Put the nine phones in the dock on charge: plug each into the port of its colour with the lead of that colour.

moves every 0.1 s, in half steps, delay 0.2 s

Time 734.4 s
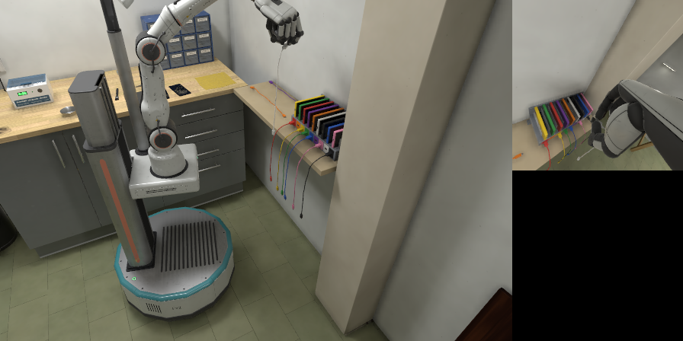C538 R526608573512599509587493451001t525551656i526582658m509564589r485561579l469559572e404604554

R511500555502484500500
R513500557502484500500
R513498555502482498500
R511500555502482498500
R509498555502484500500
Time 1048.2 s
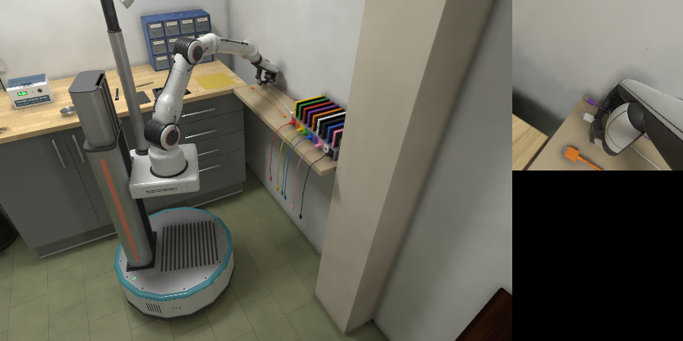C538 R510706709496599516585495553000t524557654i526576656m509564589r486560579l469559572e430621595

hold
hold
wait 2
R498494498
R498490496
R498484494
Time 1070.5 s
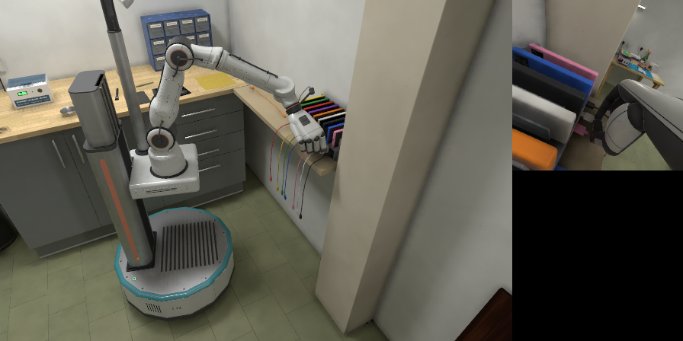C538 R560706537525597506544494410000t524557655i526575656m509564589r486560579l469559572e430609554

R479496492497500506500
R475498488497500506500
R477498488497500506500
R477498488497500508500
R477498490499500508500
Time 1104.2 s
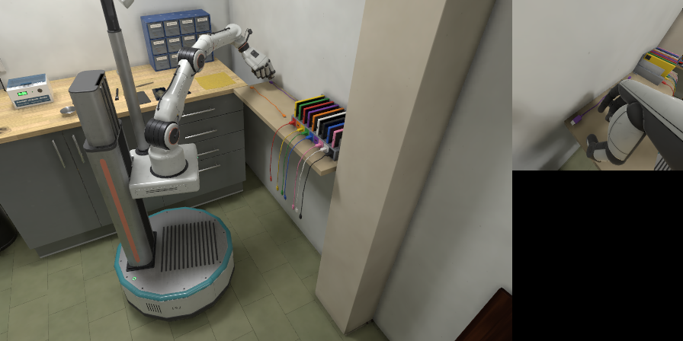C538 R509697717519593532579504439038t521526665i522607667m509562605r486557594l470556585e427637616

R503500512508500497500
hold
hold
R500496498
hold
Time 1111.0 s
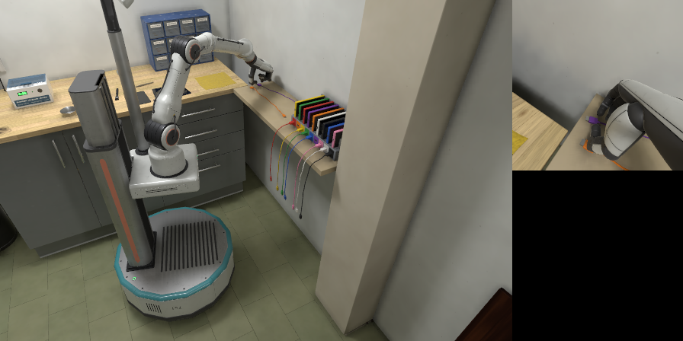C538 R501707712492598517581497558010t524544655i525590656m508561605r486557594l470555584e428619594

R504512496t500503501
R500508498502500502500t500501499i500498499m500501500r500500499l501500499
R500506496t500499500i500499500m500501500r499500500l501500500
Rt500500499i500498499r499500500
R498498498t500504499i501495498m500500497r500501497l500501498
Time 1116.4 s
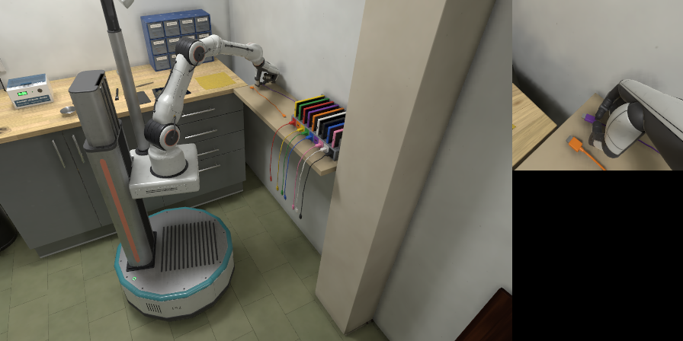C538 R506709709488598518574497567000t524552655i526581657m509564589r486560579l469559572e432621593

Rt500499500i500501500r500499500
Rt500498500r500499500
Rt500497500i500503500
Rt500496500i499505500m500499504r500499502l500499502
Rm500498509r500496504l501496504
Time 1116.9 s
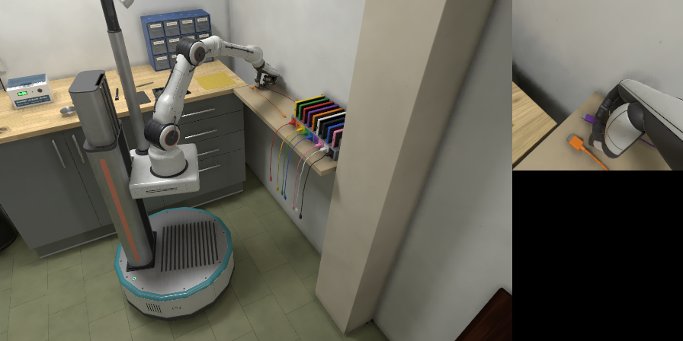C538 R506711709488598518574497567000t524551655i526581657m509564589r486560580l469559572e432621594

Rm500497511r500498508l501497507
Ri500500499m500499510l501499505
Rm499500507r500500505l501500503
Rm500500503r500500503l501500502
Rm500501503r500500503l500500502
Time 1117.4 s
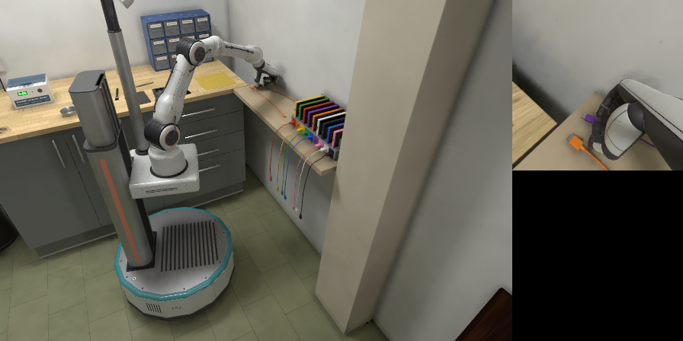C538 R506711709488598518574497567004t524548655i525586657m509561601r486557587l469556579e432621594

Rm500501502r500500503l500500502
R498498496498500496500r500500503l500500502
R500498496496500494500r500500503l501500502
R498498496493500493500l501500503
R500500496493500493500
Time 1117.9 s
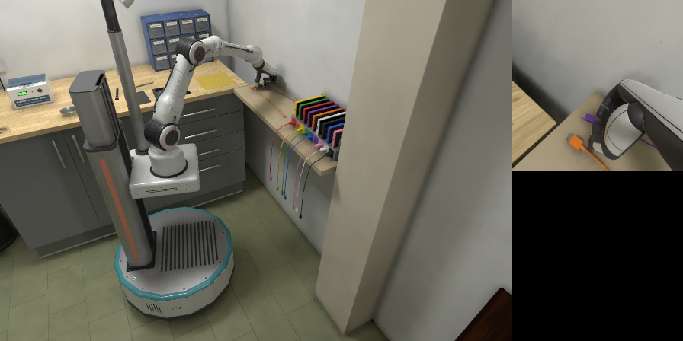C538 R506711709489598517574497567005t524548655i525586657m509562605r486557592l469556582e432621594

R500500496493500493500
R500498498493500493500
hold
hold
hold
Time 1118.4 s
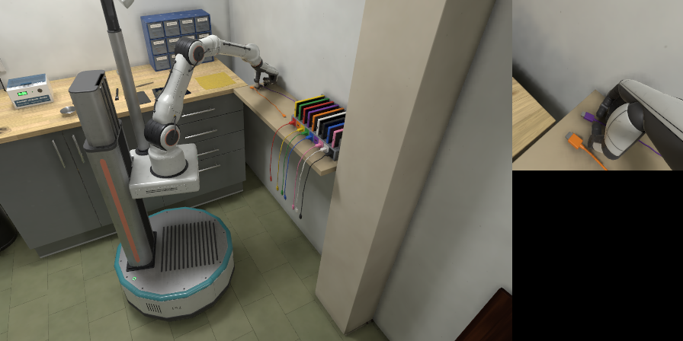C538 R507711709495599511574496567005t524548655i525586657m509562605r486557594l470556584e431621595

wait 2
Rt500505500i500495500
R500500496
hold
Rt500503500i500495500
Rt500503500i500495500
Ri501495500
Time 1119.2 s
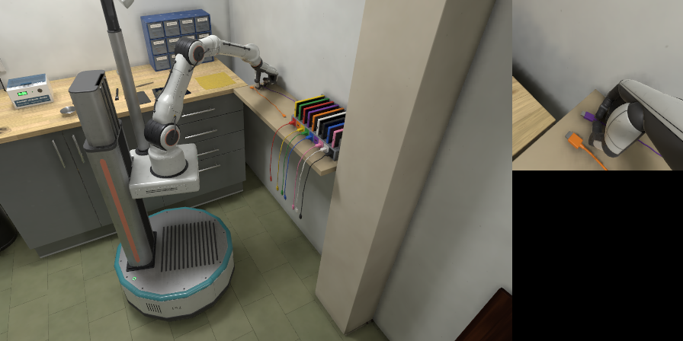C538 R507712708496599511574496567000t524552655i526582657m509562605r486557594l470556584e431621595

Rt500504500i501495500
Rt500504500
Rt500504500
Rt500501499i500497498
R498498498t501504498i501494497m500500498r500501498l500500498
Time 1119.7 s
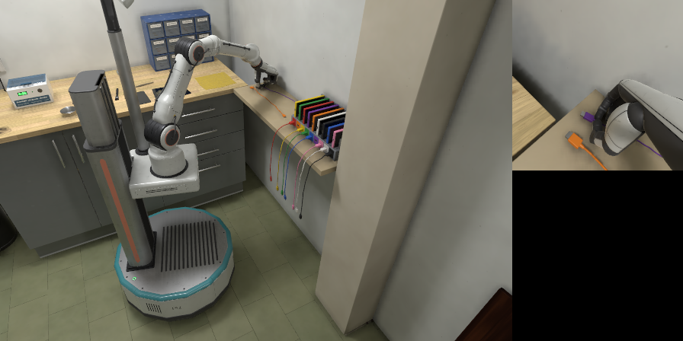C538 R507712708496599511574496567000t524556655i527576658m509562605r486557594l470556584e431621595

Rm500500496r500500496l500500497
Rt501504498m500500496r500500496l500500496
Rm500500496r500501496l500501497
hold
Rm500500498
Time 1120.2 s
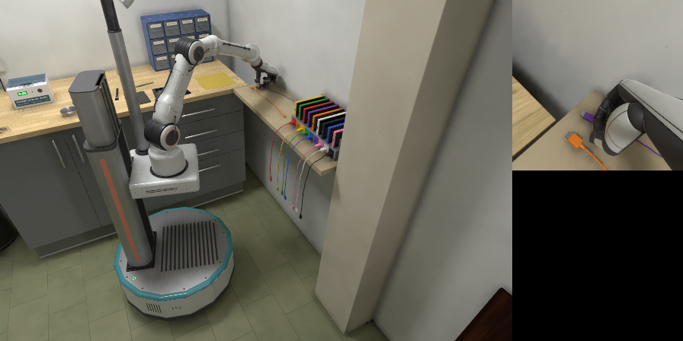C538 R507712708496599511574496567000t524556655i527575658m509562601r486557590l470556581e431621595

Rl501500499
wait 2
R500494498
R500490496
R502486494
R503482492
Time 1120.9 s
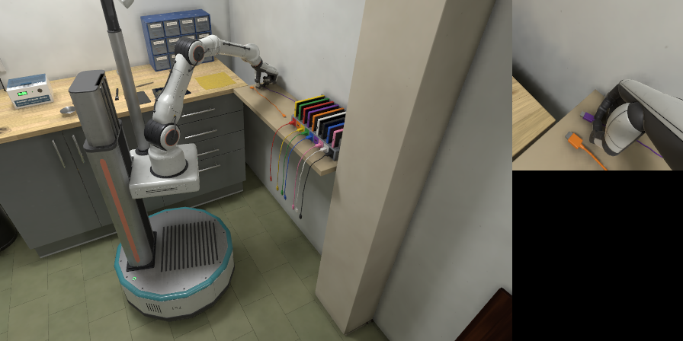C538 R507711708496599511574496567000t524556655i527575658m509562599r486558588l470557579e431621595

R505482492
R503482492
R503486494
R502488496
hold
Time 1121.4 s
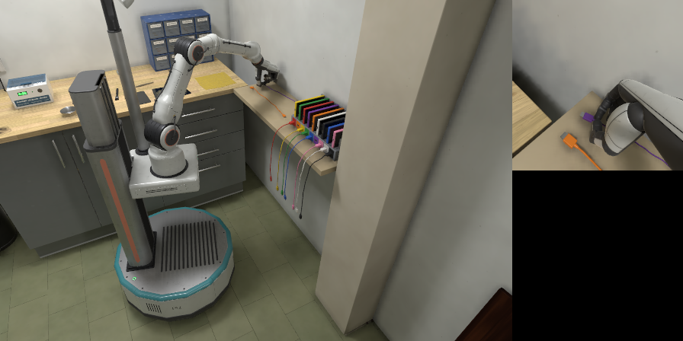C538 R508707707496599511574496567000t524556655i527575657m509562599r486558588l470557579e431620593

R500496496
hold
hold
hold
R498492498
R498486498
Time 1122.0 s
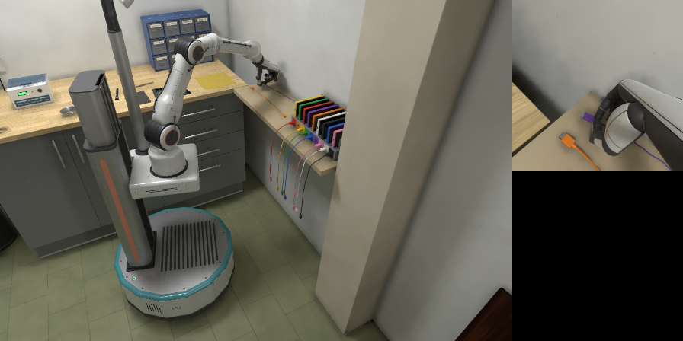C538 R509707707496599511574496567000t524556655i527575657m509562599r486558588l470557579e431620593

R498480498l500500501
R498476498m500500501
R500478498
R500484498
hold
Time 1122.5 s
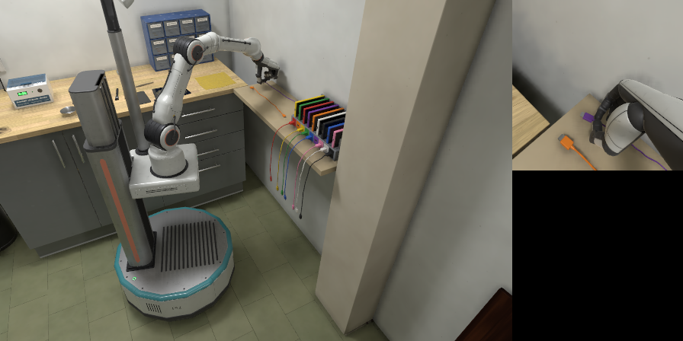C538 R509703707496599511574496567000t524556655i527575657m509562599r486558588l470557580e430619592

R498496498
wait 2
R498492496
R499486492500502500500
R501478488500504500500
R501470484500506500500
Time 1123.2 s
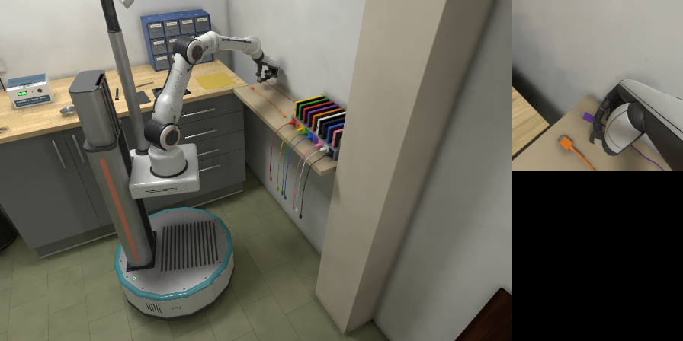C538 R509701706496599511574496567000t524556655i527575658m509562599r486558588l469557580e430619592

R500460480500508500500
R500450476502512500500
R502440470500514500500
R503432466500514500500
R503426464500516500500
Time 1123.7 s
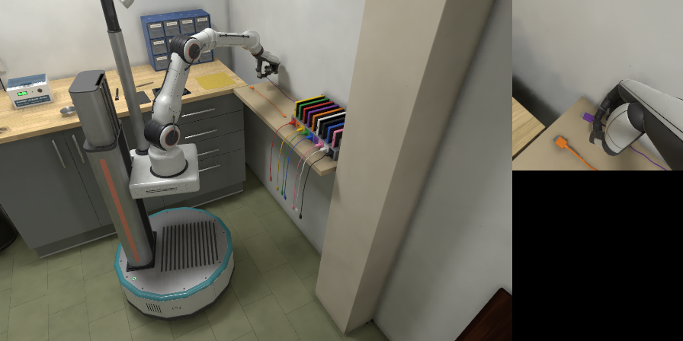C538 R509693702496599512579495562000t524556655i527575657m509562599r486558588l469557580e427616588

R503420462500518500500
R503416462500518500500
R503416460500518500500
R503418460498518500500
R503416460498518500500
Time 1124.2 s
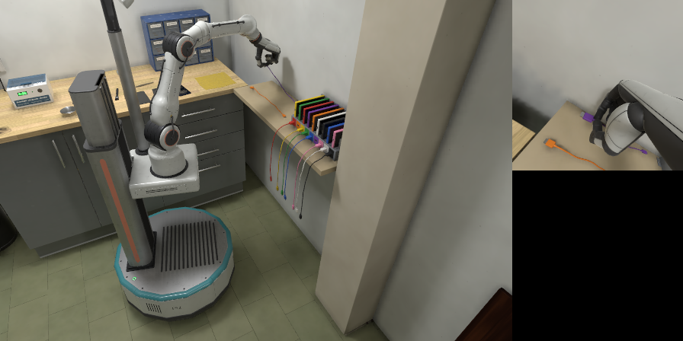C538 R511673693498599514587494548000t524556655i527575657m509562599r486558588l469557580e423612582

R503418460500518500500
R505420459500518500500
R505420459498518500500
R507424459498518500500
R509428459500518500500
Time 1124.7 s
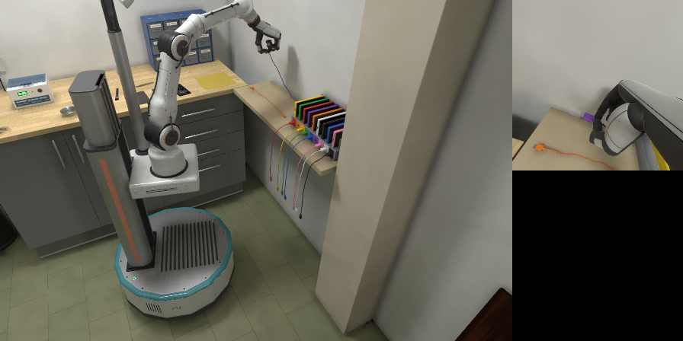C538 R513651682501599515594494532000t524556655i527575657m509562599r486558588l469557580e420610577

R511434459500518500500
R513438457498518500500
R513442457498518500500
R517446457498518500500
R517450457498516500500
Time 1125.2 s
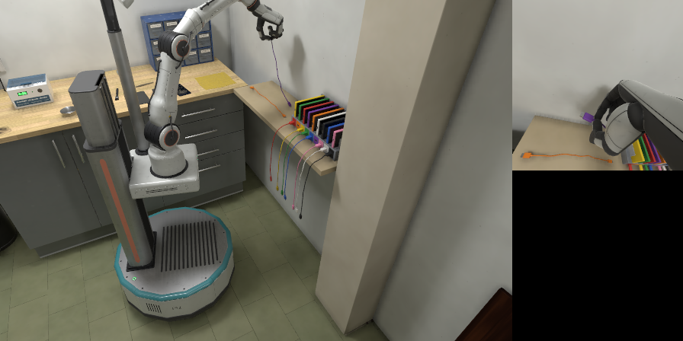C538 R516633672504599516599494515000t524556655i527575657m509562599r486558588l469557580e421610577

R517454459498516500500
R515456461498516500500
R513464467498512500500
R512470473500510500500
R508476477500508500500
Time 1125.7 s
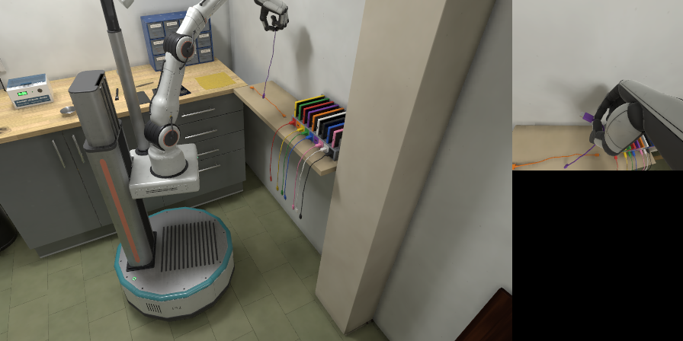C538 R521619661506599515600494499000t524556655i527575657m509562599r486558588l469557580e425612580

R506480479498508500500
R505486486
R501492492
R500496494500502500500
hold
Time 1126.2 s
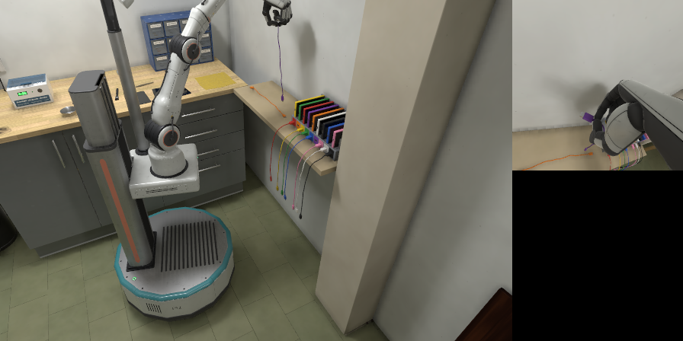C538 R524613656508599514599494491000t524556655i527575657m509562599r486558588l469557580e429615584

hold
hold
hold
hold
hold
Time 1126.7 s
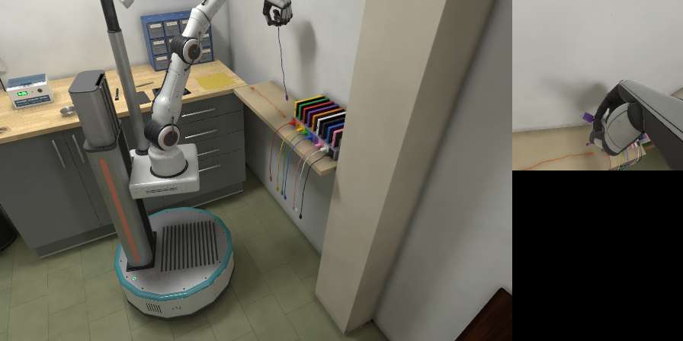C538 R524613655508599514599494491000t524556655i527575657m509562599r486558588l469557580e430615584

hold
hold
hold
hold
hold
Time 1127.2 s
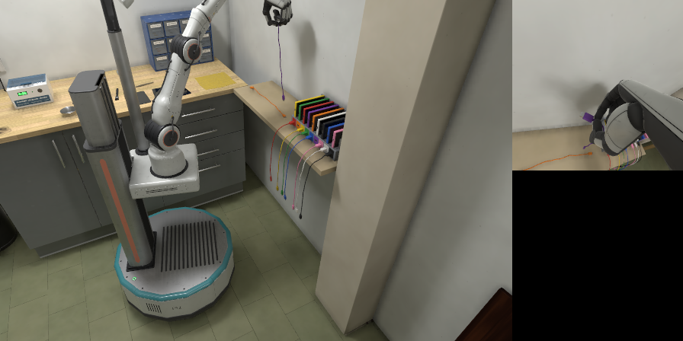C538 R524613655508599514599494491000t524556655i527575657m509562599r486558588l469557580e430615584

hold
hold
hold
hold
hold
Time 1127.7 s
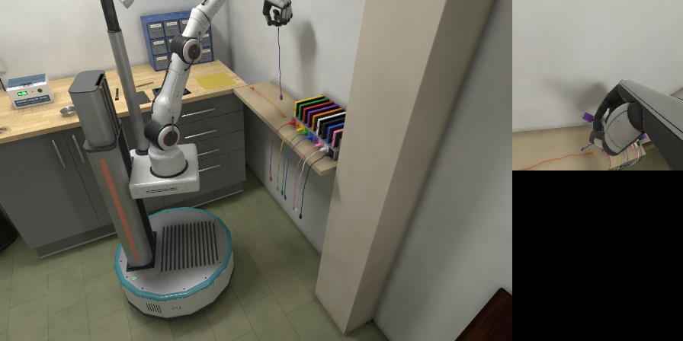C538 R524613655508599514599494491000t524556655i527575657m509562599r486558588l469557580e430615584

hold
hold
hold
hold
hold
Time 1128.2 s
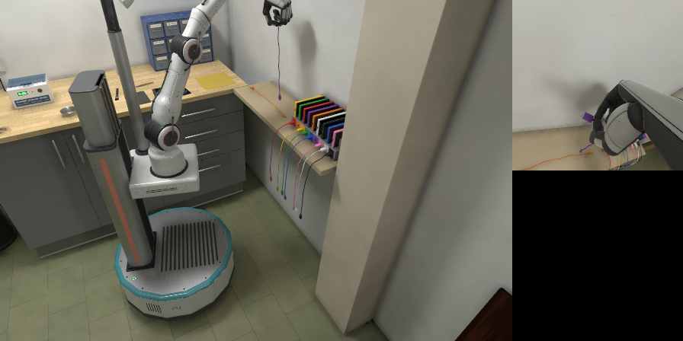C538 R524613655508599514599494491000t524556655i527575657m509562599r486558588l469557580e430615584

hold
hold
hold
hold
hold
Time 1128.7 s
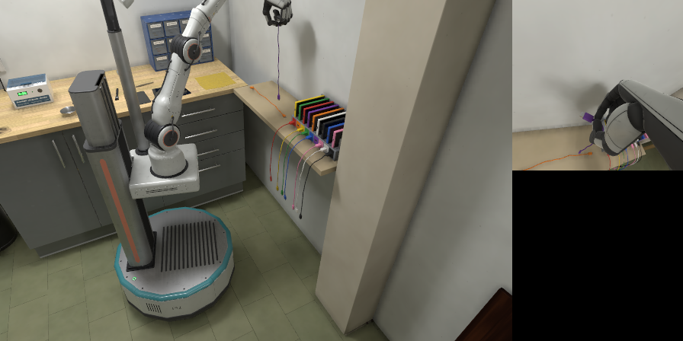C538 R524613655508599514599494491000t524556655i527575657m509562599r486558588l469557580e430615584

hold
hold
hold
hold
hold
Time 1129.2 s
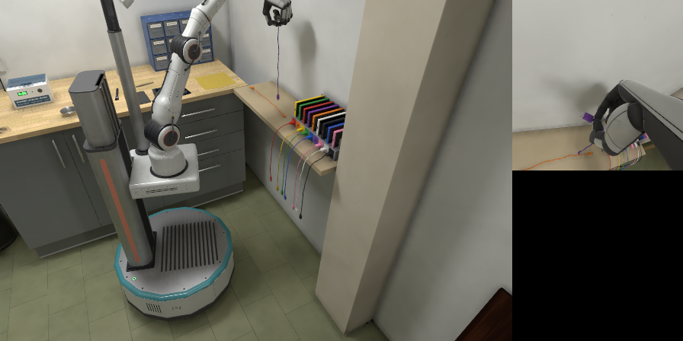C538 R524613655508599514599494491000t524556655i527575657m509562599r486558588l469557580e430615584

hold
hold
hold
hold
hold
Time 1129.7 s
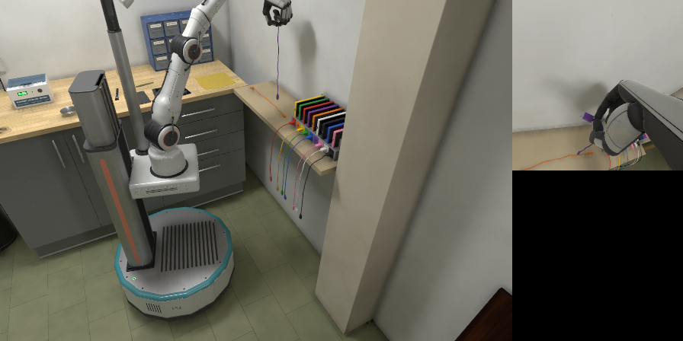C538 R524613655508599514599494491000t524556655i527575657m509562599r486558588l469557580e430615584

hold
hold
R497498492
R495498486500502500500
R492496479500506500500
R490496471500510500500
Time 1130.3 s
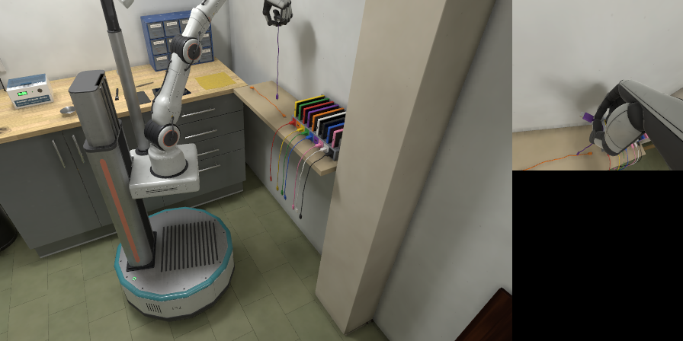C538 R524613655508599514599494491000t524556655i527575657m509562599r486558588l469557580e429615584

R487498459500514500500
R484496449500516500500
R483496437500520500500
R480498429500524500500
R477498418498526500500
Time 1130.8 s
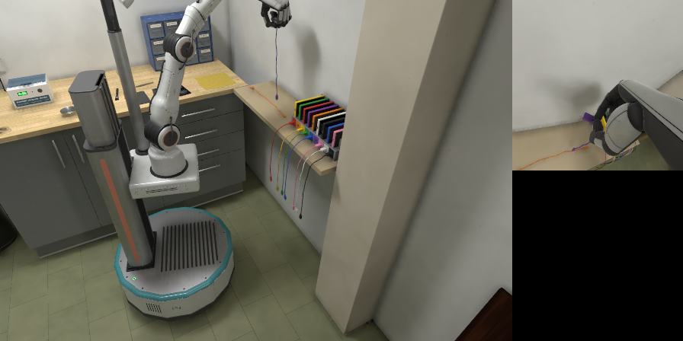C538 R522613646509599513598494481000t524556655i527575657m509562599r486558588l469557580e424611577

R475496410498530500500
R472498402498534500500
R472500398498534502500
R476504398498534502500
R482510401498532502500
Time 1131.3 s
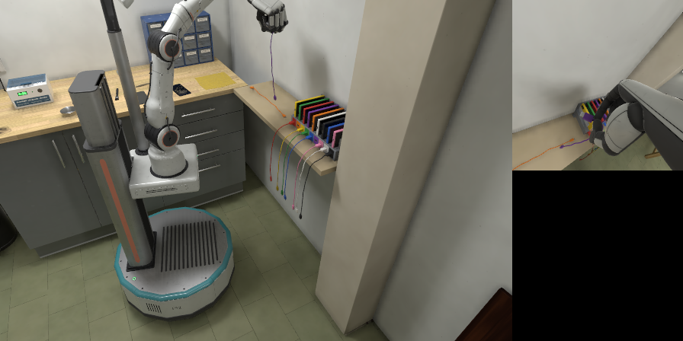C538 R516613625513598512590493456000t524556655i527575657m509562599r486558588l469557580e413605565

R486518405498530502500
R493526408498526502500
R499534414498524500500
R505542417498522500500
R510552423498520500500
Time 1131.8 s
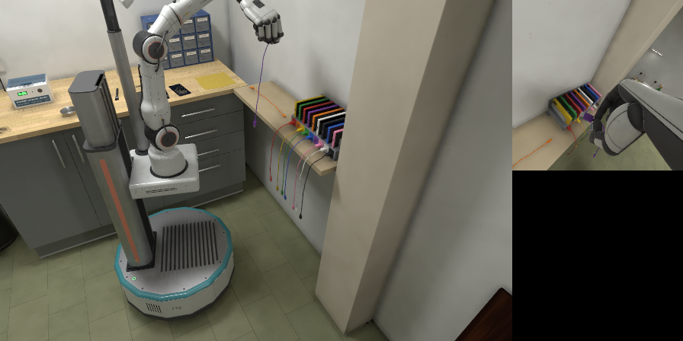C538 R512617599515598509574495433000t524556655i527575657m509562599r486558588l469557580e403604555

R516560428500518500500
R522568430500514500500
R527574434500512500500
R531578437502512498500
R533580441502510498500
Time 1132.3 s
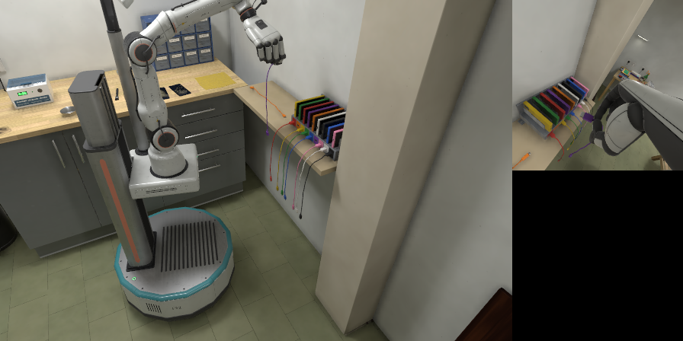C538 R516632579517598507562495422000t524556655i527575657m509562599r486558588l469557580e395603550

R533582441500510498500
R533584439500510498500
R533582441502510498500
R532578445502510498500
R532576451502508498500
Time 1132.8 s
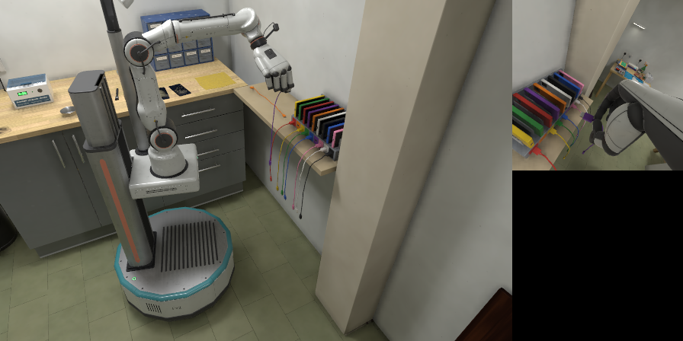C538 R525654563518598508554497416000t524556655i527575657m509562599r486558588l469557580e395604551

R533576457500508498500
R531572465500506496500
R530568473500506496500
R528564480
R529562486500504498500
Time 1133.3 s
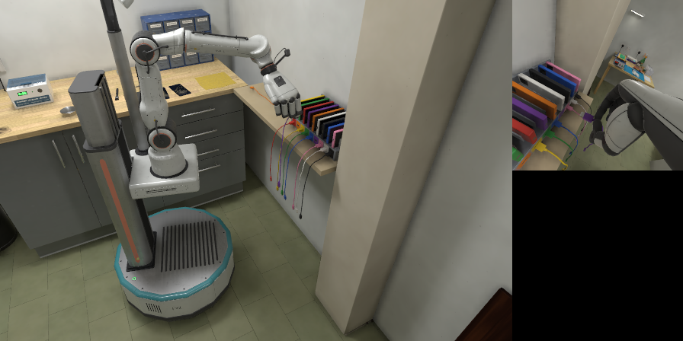C538 R534675551519598509549498413000t524556655i527575657m509562599r486558588l469557580e401603553

R529558492
R528552498
R527548506
R523546508
R521538508
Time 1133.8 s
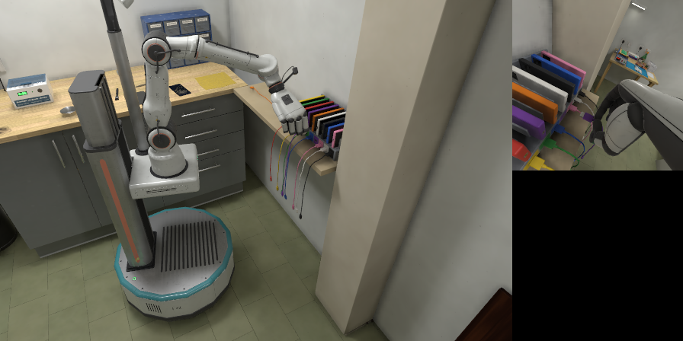C538 R542691548520598509546498411000t524556655i527575657m509562599r486558588l469557580e411604554

R519534507
R515528507
R510524505
R508516505
R506512503
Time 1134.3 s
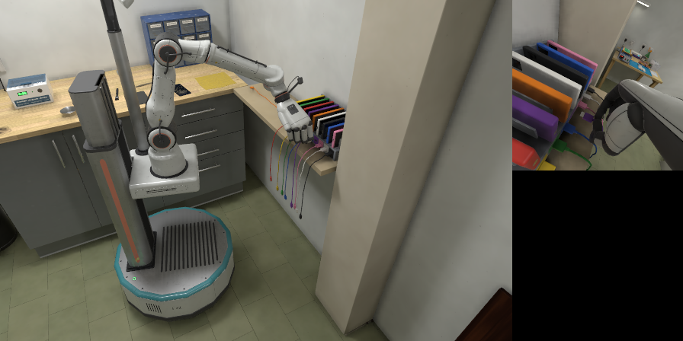C538 R548702550520598508546498411000t524556655i527575657m509562599r486558588l469557580e420606556

R504508502
R502504500
R500500500
hold
hold
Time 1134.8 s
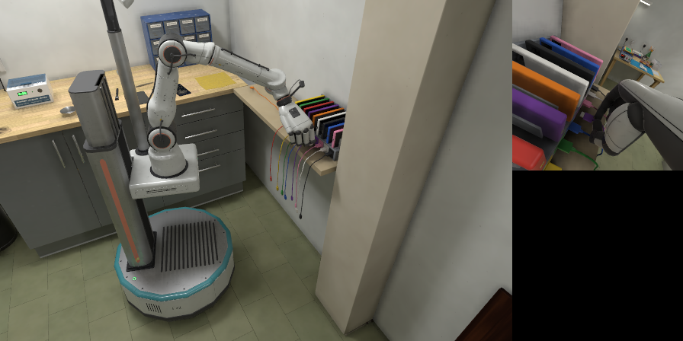C538 R550705551521597509546498411000t524556655i527575657m509562599r486558588l469557580e423607556

hold
hold
hold
hold
hold
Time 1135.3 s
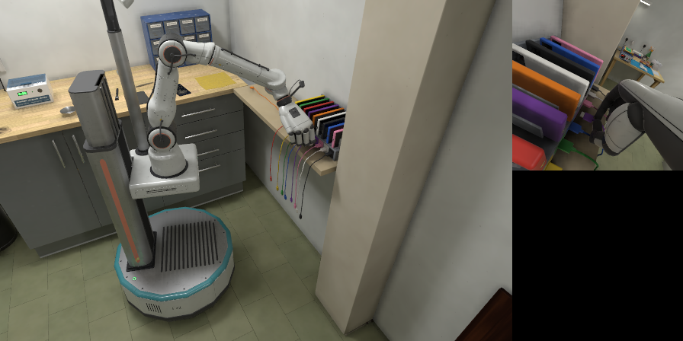C538 R550705551521597509546498411000t524556655i527575657m509562599r486558588l469557580e423607556

hold
R500500500
hold
hold
R498498500
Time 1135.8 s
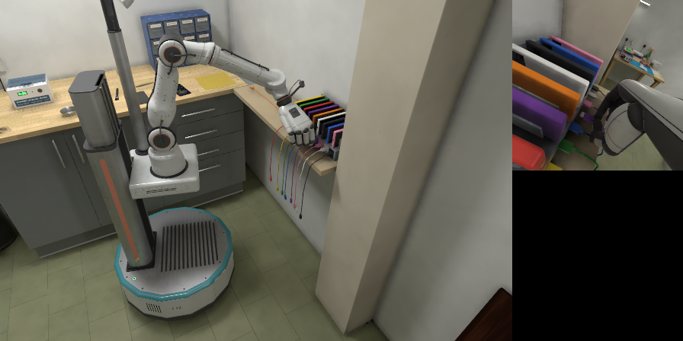C538 R550706552521597509546498411000t524556655i527575657m509562599r486558588l469557580e423607556

hold
hold
hold
hold
hold
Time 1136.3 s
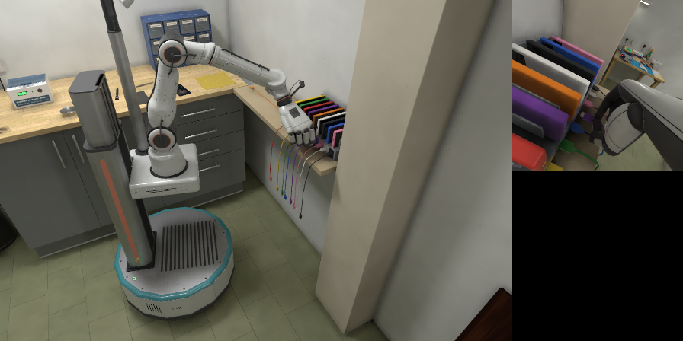C538 R550706552521597509546498411000t524556655i527575657m509562599r486558588l469557580e423607556

hold
hold
hold
hold
hold
